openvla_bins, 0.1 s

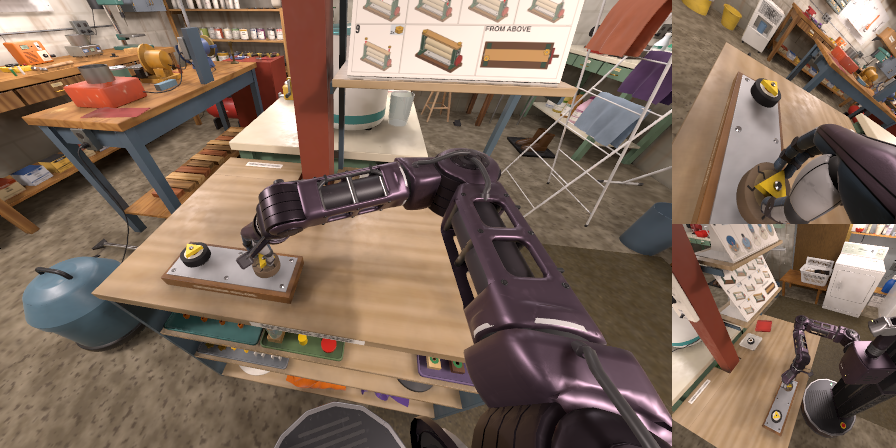R -155 69 476, 0 72 70, -78 -44 45, 28, tips 13 19 105, 20 60 106, 5 60 105, -8 34 55, -17 33 50. Base. Head -15 44. Camera 1266, 0 -71 -70

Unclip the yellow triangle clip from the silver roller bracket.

128 128 128 128 128 128 58 128 130 128 128 125 128 128 126 128 128 128 128 128 128 128 128 128 128 128 128
